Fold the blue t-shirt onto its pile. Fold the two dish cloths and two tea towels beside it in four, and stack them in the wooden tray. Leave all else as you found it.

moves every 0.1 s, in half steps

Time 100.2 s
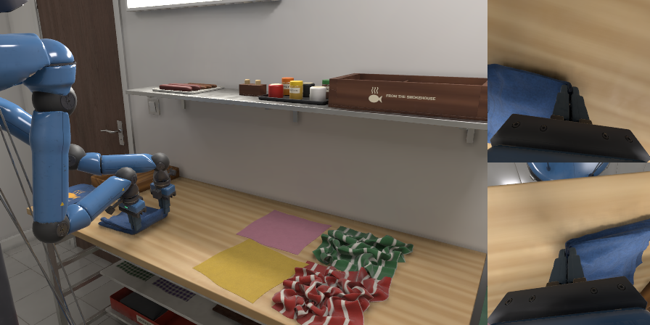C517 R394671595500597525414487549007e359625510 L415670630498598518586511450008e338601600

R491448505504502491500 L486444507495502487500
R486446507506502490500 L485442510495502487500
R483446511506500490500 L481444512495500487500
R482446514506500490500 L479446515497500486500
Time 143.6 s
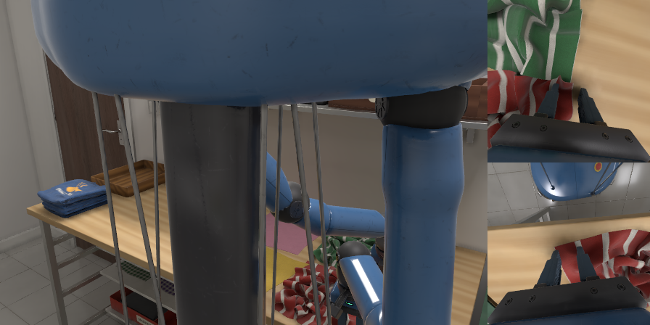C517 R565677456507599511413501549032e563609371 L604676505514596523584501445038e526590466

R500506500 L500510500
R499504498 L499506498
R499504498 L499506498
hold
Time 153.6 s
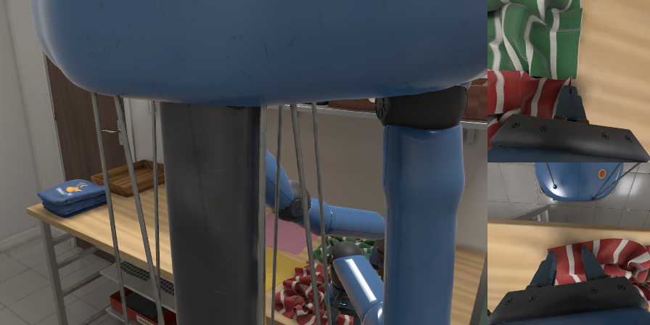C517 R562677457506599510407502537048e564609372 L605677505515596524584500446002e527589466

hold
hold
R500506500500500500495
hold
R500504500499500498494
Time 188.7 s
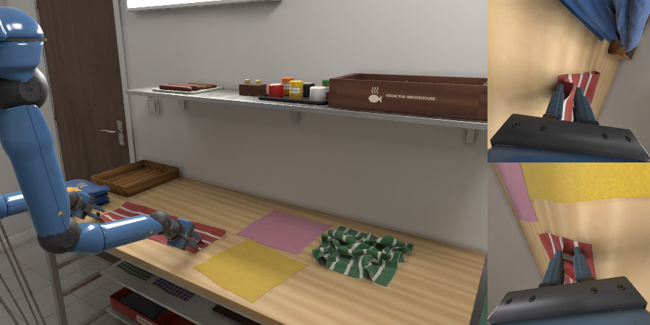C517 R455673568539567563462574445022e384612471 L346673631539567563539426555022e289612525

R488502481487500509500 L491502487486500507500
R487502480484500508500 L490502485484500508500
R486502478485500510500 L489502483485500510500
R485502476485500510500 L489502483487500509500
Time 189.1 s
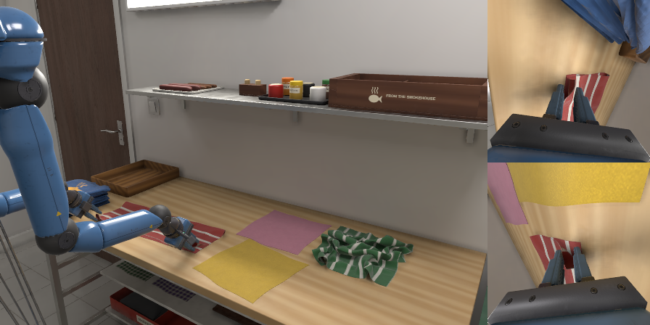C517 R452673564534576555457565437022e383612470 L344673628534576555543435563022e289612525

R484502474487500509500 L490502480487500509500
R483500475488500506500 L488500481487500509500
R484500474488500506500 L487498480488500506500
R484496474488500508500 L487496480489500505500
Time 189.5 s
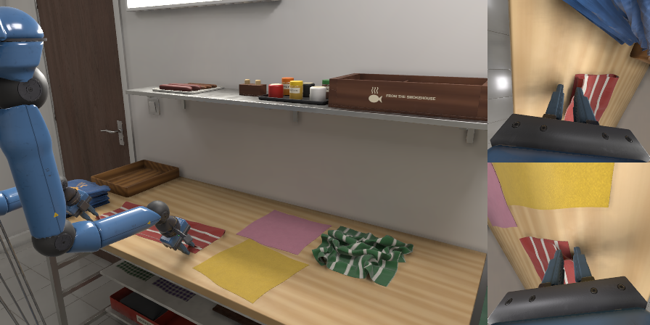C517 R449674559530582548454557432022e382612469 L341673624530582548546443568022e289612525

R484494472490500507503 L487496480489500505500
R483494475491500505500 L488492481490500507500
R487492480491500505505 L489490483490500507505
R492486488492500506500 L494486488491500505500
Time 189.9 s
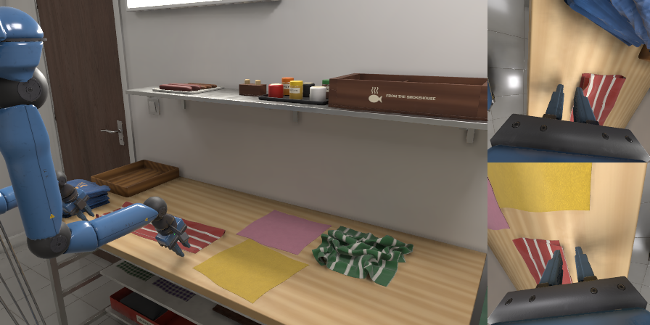C517 R446672553526587542451549428027e380612467 L338671619525588541549452572022e289612524

R493480495492500506504 L498482492493500504508
R493470499493500504500 L504472494493500504500
R489462501493500504503 L507462492493500504508
R488456504493500504500 L509454491496500505500
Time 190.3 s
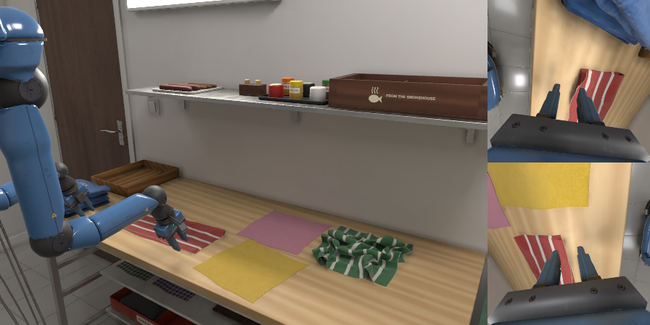C517 R444664553523590537449543425034e381612468 L339664618523590537551457575034e289612525

R488454504495500503500 L509454491496500505500
R492470502496500502500 L506472495
L502492499
hold
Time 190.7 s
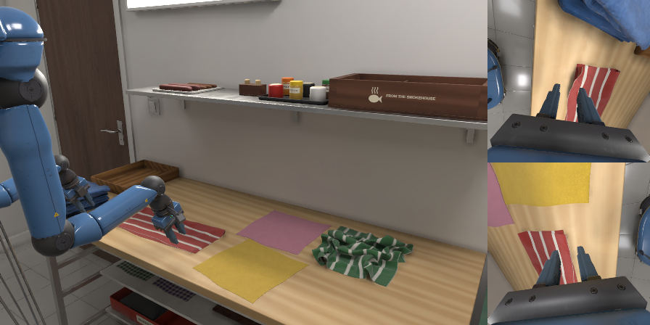C517 R442659553522591534449541425034e382612469 L340659617521591535551459575034e290612526

hold
hold
hold
R495498496502504504500 L512496496499506503500
R492496493503510505503 L529494494498512505503
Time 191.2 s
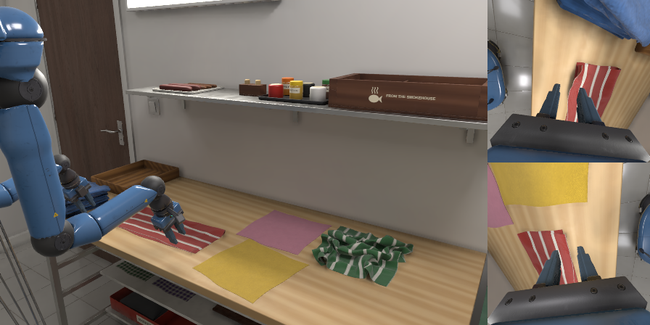C517 R442659553521591535447541425034e382612468 L341659616521591535553460575034e290612526

R489496488503516505500 L543492491499516507500
R485494483502522508504 L556492487500520509505
R478492480504528512500 L570490482501528511500
R475492477505532513500 L580486481500532513507
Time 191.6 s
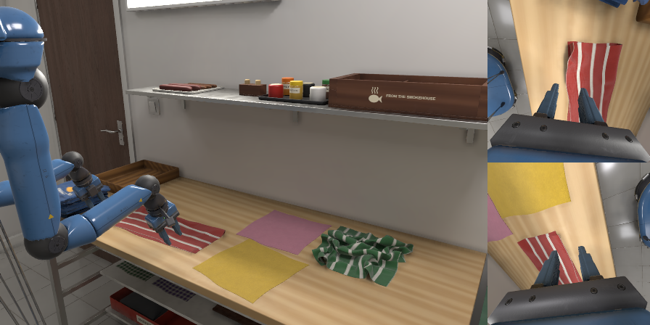C517 R438658549521592533433539436038e379612465 L353657614520593531567464565039e294611531

R474492475505532513500 L583486478498534514500
R475492477506532512504 L583488473498534514503
R474494480506534512500 L580492468500534513500
R475494482505534513500 L577494465500534513500
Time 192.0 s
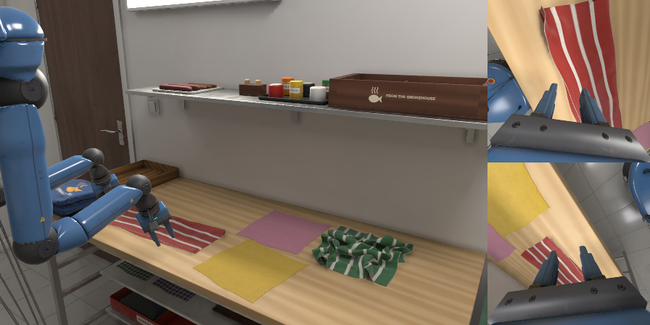C517 R432656544521593532414533461042e376612460 L374655607516595526587474542044e304609538

R474494484505534513500 L573496462500536513500
R474496484505534513504 L571498459499536512504
R475496486505534513500 L569498455498536510500
R474498489505534513503 L570498453497536508503
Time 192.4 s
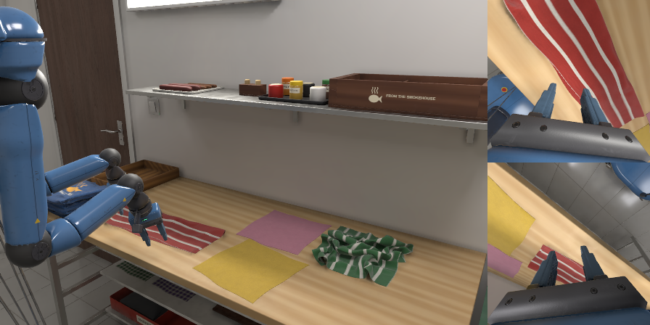C517 R426655541519593530404524486049e373611456 L390654597514597521597483516051e314606541

R475498490505532513500 L570500453497536508500
R475498490505534513500 L568500454498536510500
R476498492504534512500 L568500454498536510500
R474498493504534512505 L570500453497534508504
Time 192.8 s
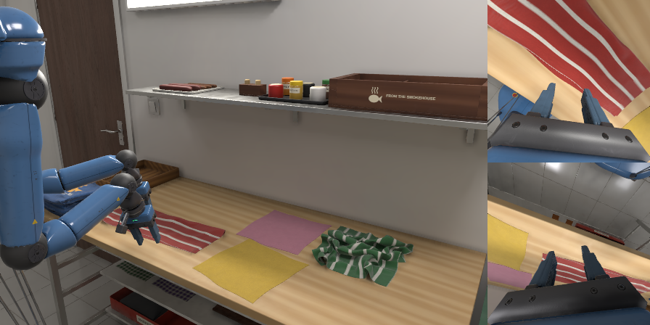C517 R421655539518594528402515513054e372611453 L406655587511598516599490489055e326602542

R473500496504534512500 L567500452499534507500
R473500496504534512503 L566500450499536507503
R471498497505534513500 L566500448497536508500
R472498499505534513500 L564500449497536508500
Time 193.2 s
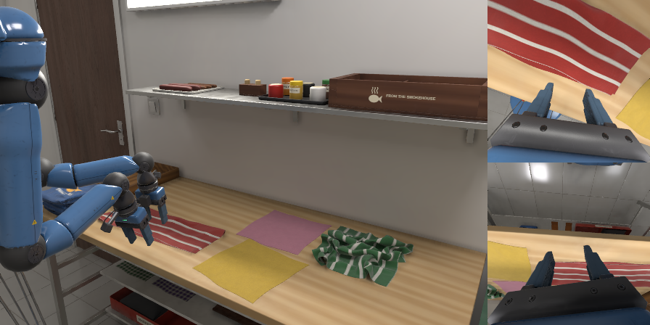C517 R414655538517595526408505539057e373610450 L420655576509599512592497462058e338595541

R478500500503530510500 L555500454499532507500
R480500501502524508503 L545500461499524507500
R485500501503518505500 L532500470498518505500
R489500501503512505500 L523500479499514503503
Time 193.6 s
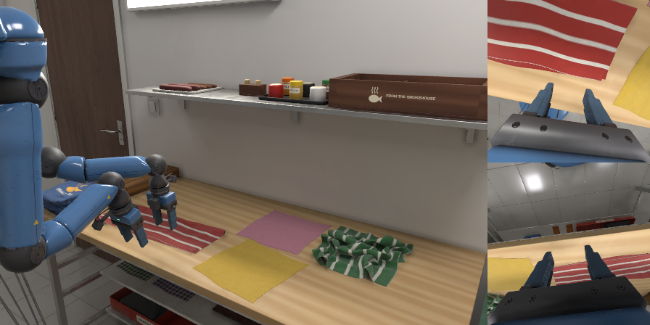C517 R411655538516595525416500554060e373610449 L430655568506599510584501446058e349586540

L511500490
hold
R498498501500500500500
hold
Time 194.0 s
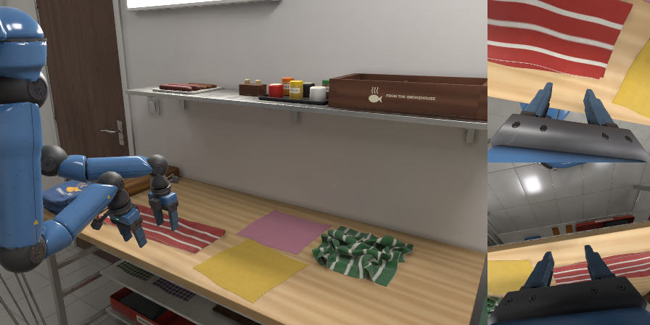C517 R410655538515595525417499555060e373610449 L430655567506599510583501445061e351585540

R501500502
hold
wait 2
B501501500
B505505500
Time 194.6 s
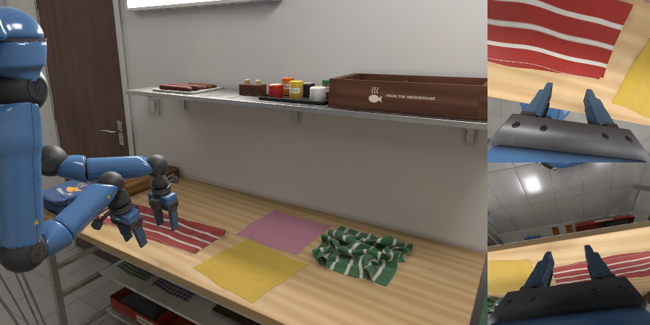C517 R410655539515595526417499555060e373610449 L430655567506599510583501445061e351585540

B512510500
R499500503 B518515500
B523520500
B527524500
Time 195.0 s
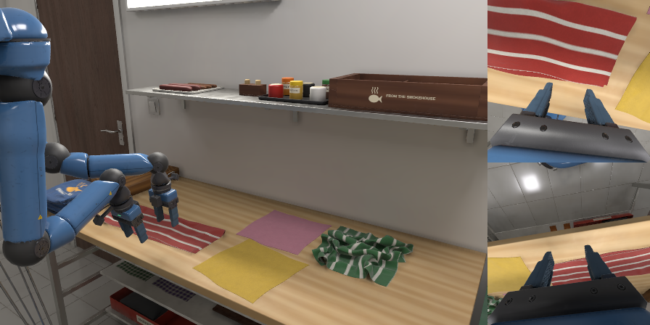C517 R409655547515595526417498555060e372610459 L429655576506599511583501445061e349585549

B531526500
B533528500
B535530499
B535531499
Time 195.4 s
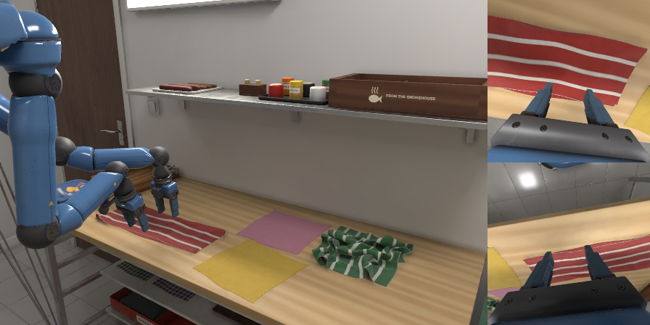C517 R406655564515595526417499555060e369610478 L426655593506599510583501445061e346585569

B535530500
B534529500
B532527500
B528525500
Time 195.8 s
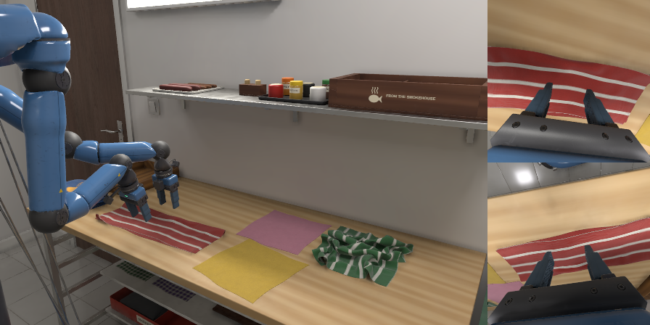C517 R403655587515596525417499555060e366610498 L423656616506599510583501445061e344585588

B524521500
B520517499
B515512500
B508508500
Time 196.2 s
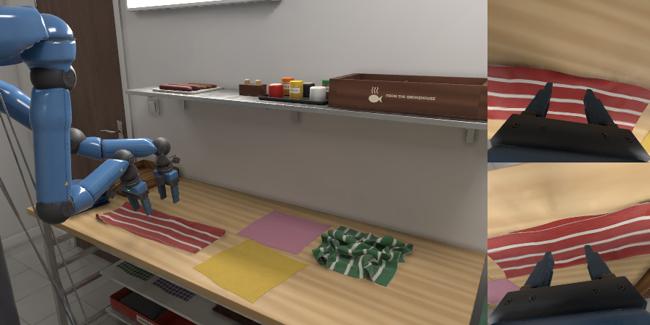C517 R401655599516596525417499555060e364610510 L421656628506599510583501445061e342585600

hold
hold
hold
hold
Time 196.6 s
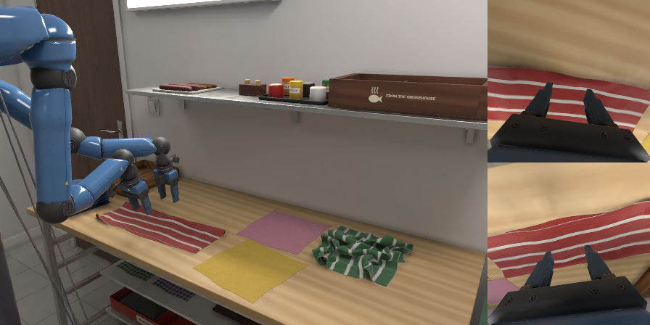C517 R401655599515595526417499555060e364610511 L421655628506599510583501445061e341585601

hold
hold
R499502503 L499502503
R500512500e500512500 L500510500e500512500
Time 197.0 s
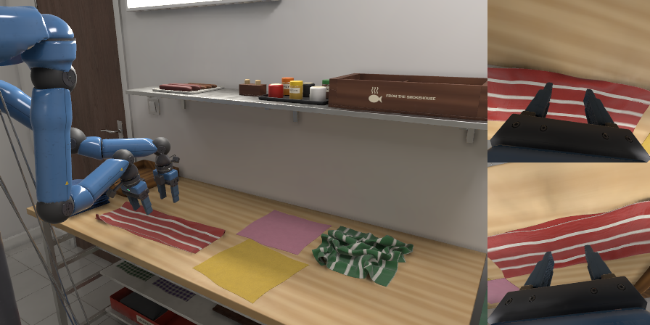C517 R401655600515595525417499555060e364610511 L421656628506599510583501445061e341585601

R499526498e500528500 L501526497e500528500
R501538497e500538500 L499540498e500540500
R502540499e500540500 L500540500e500540500
R500536500e500540500 L500534500e500540500
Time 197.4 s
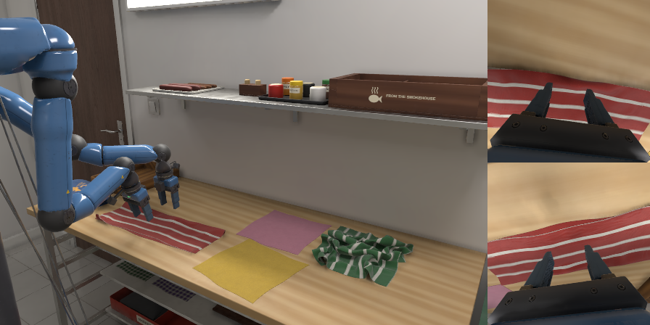C517 R401663599515595526417499555060e364618511 L421663628506599510583501445061e341592601

R498520501e500526500 L500520500e500528500
hold
hold
hold
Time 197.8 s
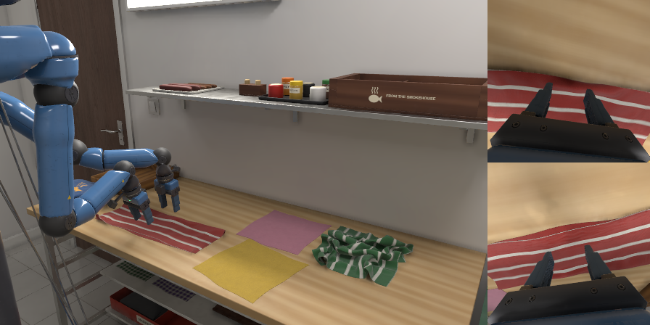C517 R401665600515595525417499555060e364621511 L421666628506599510583501445061e341596601

hold
hold
R500508500 L500508500
R500514500 L498514501
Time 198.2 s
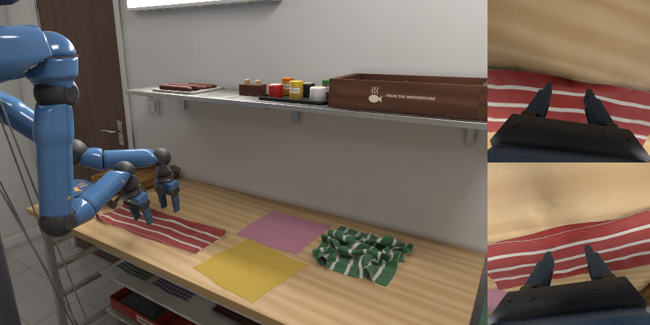C517 R401666600515595526417499555060e364621510 L421667628506599510583501445061e341595601

R499520498 L498518501
R497524499 L497524499
R497528499 L499528498
R499530498 L499528498
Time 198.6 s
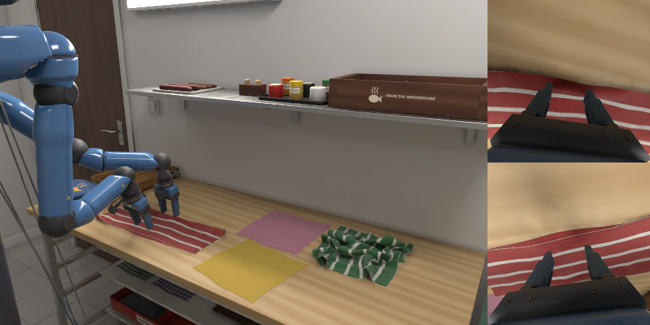C517 R400671599515595525417499555060e363621510 L421672628506599510583501445061e342594602

R499526498 L500524500499500498500
R500520500 L500520500
R500516500 L498516501
R500510500 L498512501500500500497
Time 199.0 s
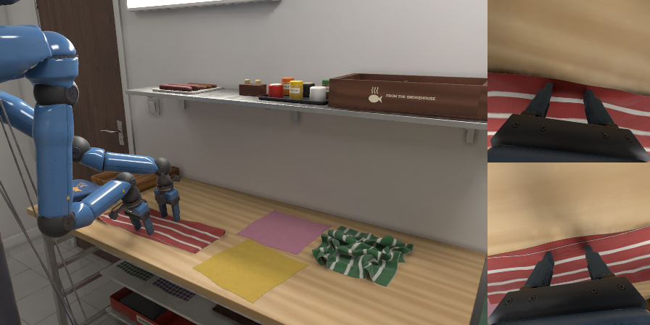C517 R400676599515595525417499555060e363621509 L421677628506599510583500445061e344593602

R497506499 L500506500
hold
R500506500498500501500 L500506500
hold
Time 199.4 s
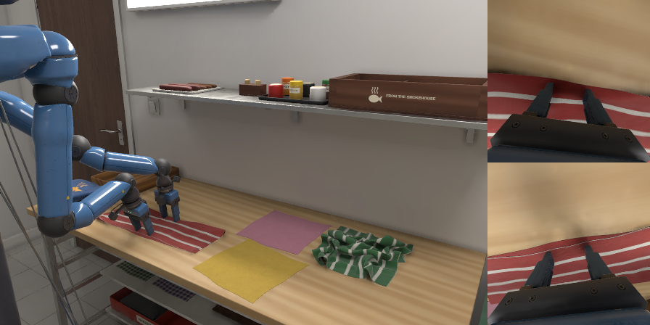C517 R400677599516595525417499555060e364621510 L421677628507599510583500445058e344592602

hold
hold
L500504500500500500503
hold
hold
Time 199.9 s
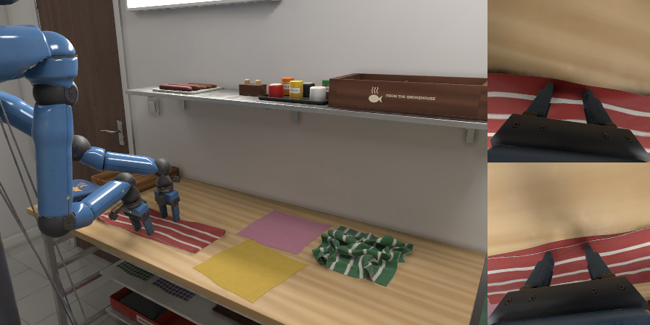C517 R400677599516596525417500555060e364621510 L421677628507599510583500445058e344592602

R500506500501500502492 L500506500500500500494
hold
hold
hold
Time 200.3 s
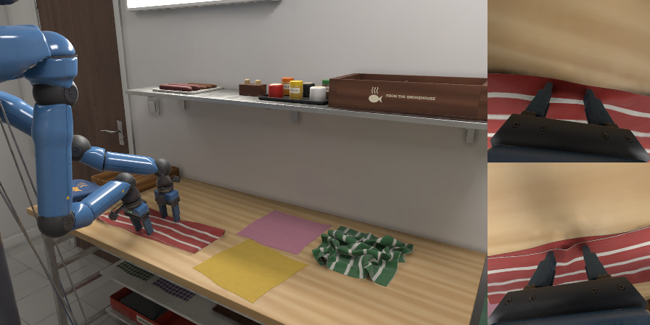C517 R400677599516595525417499555052e363621510 L421677628507599510583500445061e345592602

hold
hold
R500506500498500501494 L498506501500500500493
hold
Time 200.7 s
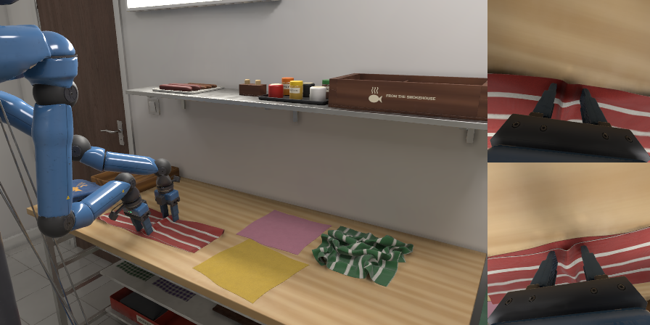C517 R400677599516596525417500555046e364621510 L421677628507599510583500445046e344592602

hold
R498506501501500502500
R498506501501500502492 L498506501500500500493
hold
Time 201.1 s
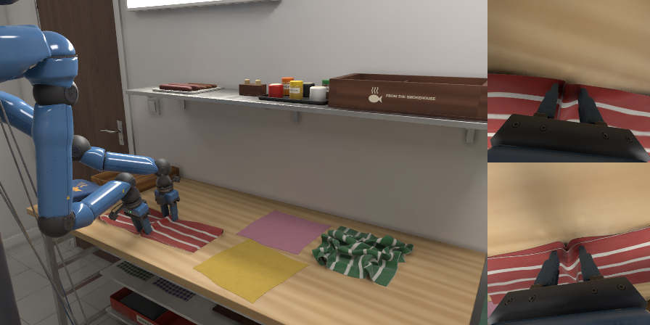C517 R400677599516595525417499555039e364621510 L421677628507599510583500445039e344592602

hold
hold
R500506500500500500494 L498506501500500500493
hold
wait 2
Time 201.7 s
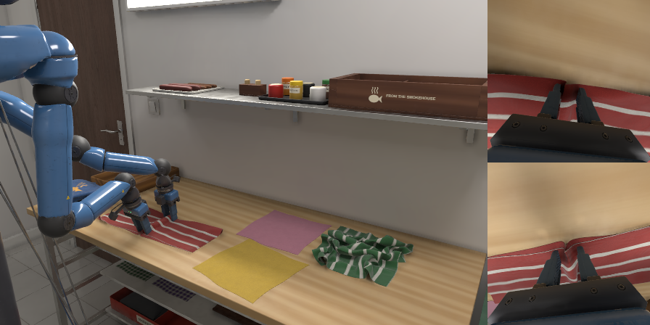C517 R400677599516595525417500555033e364621510 L421677628507599510583500445032e344592602

R499506498499500503492 L500506500501500502494
hold
hold
hold
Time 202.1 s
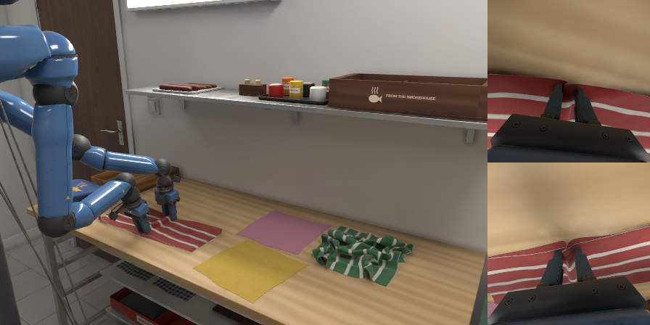C517 R400677599516595525417499555026e363621510 L421677628506599510583500445026e345592602

R500506500500500500493 L498506501500500500493
hold
hold
R500506500498500501493 L498506501500500500492
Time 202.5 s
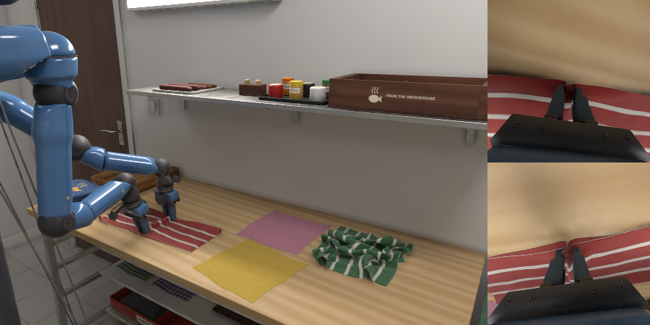C517 R400677599516595526417499555019e363621509 L421677628506599510583500445020e345592602

hold
hold
hold
R502506499500500500495 L498506501500500500492
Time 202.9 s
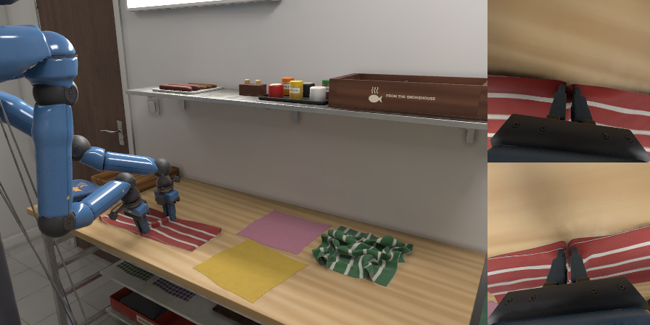C517 R400677599516595525417499555008e364621510 L421677628507599510583500445012e344592602

hold
R499506498 L498506501
hold
L498506501501500502494
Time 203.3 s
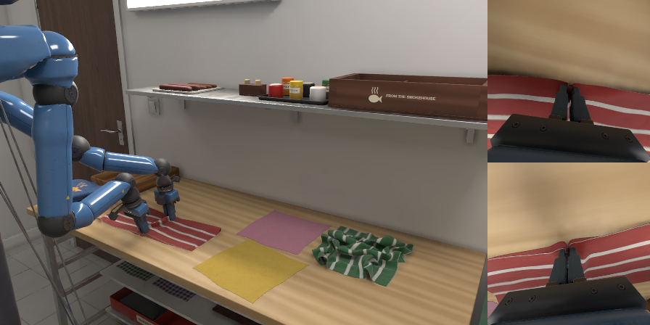C517 R400677599516595526417499555007e363621510 L421677628507599510583500445011e344593602

hold
R499506498498500501495 L500506500500500500495
L500506500498500501495
hold
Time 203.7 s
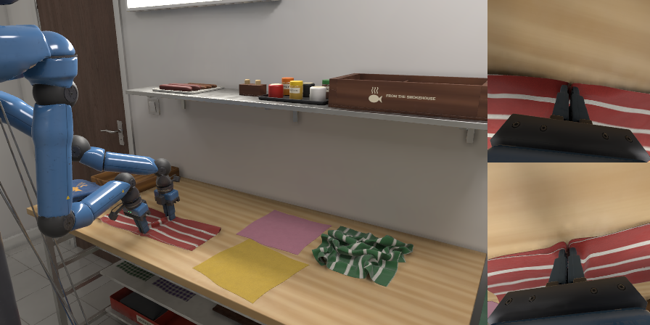C517 R400677599516595525417499556007e364621510 L421677628506599511583500445009e344592602

hold
hold
hold
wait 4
R499500498 L500500500500500500500
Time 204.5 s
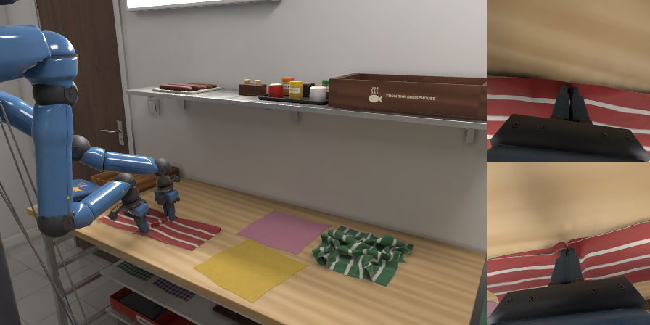C517 R400677599516595525417499556003e364621510 L421677628506599510583501445009e344592602

R499492498501500502500 L500490500502500499500
R500480500504500500500 L500480500
R500468500506500499500 L498468501503500496500
R497458499506498499500 L498456501
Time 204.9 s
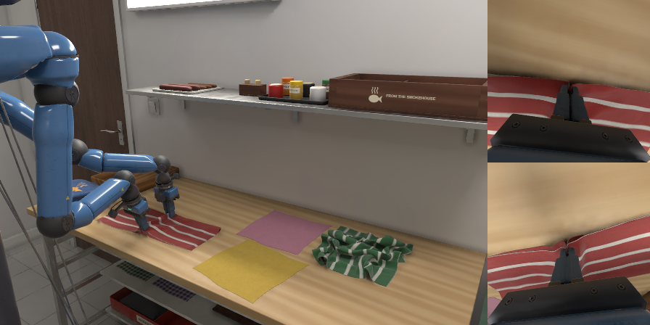C517 R400673600516595528417498555003e363621508 L421673628508599512583500444008e341596601

R497452499506498499500 L496452502504500498500
R498450501508498498500 L497448504504498495500
R498450501508498498500 L497450504503496492500
R499450503509496495500 L496450505502496490500
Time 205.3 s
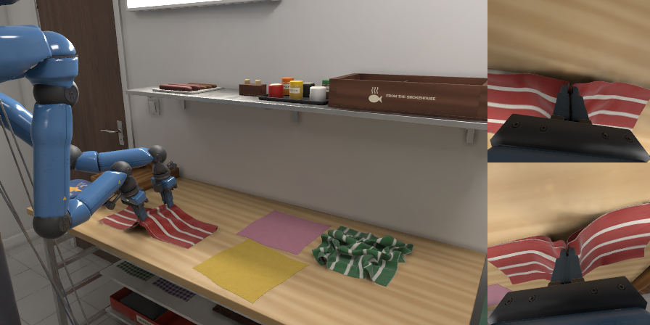C517 R400661600517593534416495554003e362620506 L420661628511598514584498446007e336601600

R499452503509496495500 L492452506502496490500
R498458501507496496500 L490458507503498492500
R498464501505496497500 L492466506503498492500
R499474503505498497500 L495474507
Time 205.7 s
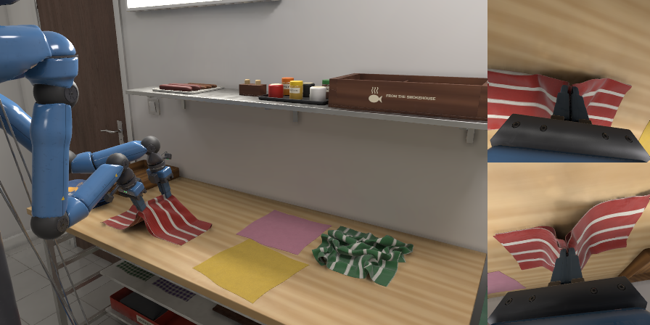C517 R400652600518590540414495551003e361620505 L418652630518597516585493447007e331605599

R501482502 L496482505501498497500
R500490500502500499500 L499492503
hold
hold
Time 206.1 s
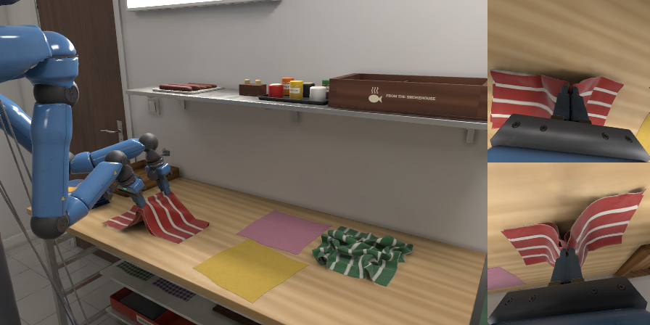C517 R400649600519589541414495550003e361619504 L418650630519597516585492448007e330605599

hold
hold
hold
R498500496
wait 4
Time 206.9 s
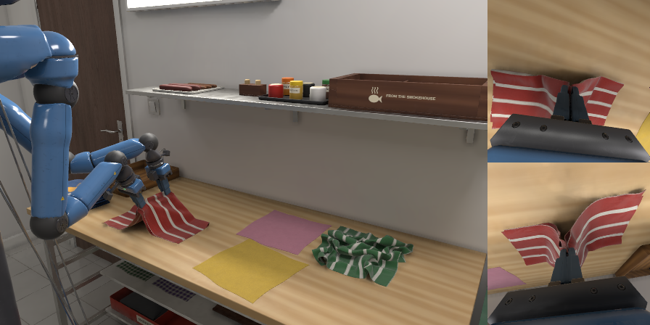C517 R400650600519589541414495550003e361619504 L418650630519597516585492448007e330605599

hold
R502490499501496497500 L497490504501496497500
R503478501502492495500 L495478507502492495500
R503468501503490494500 L490466512503488492500
